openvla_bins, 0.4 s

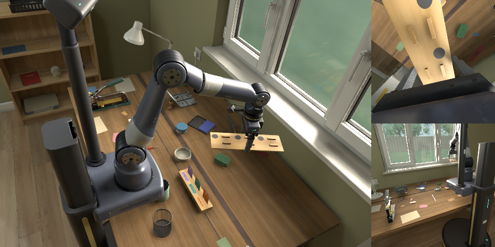R 242 68 1157, -6 76 65, 0 -65 76, 91. Base. Camera 1929, 5 -75 -66

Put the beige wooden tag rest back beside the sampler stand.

150 178 152 129 120 121 188 128 128 128
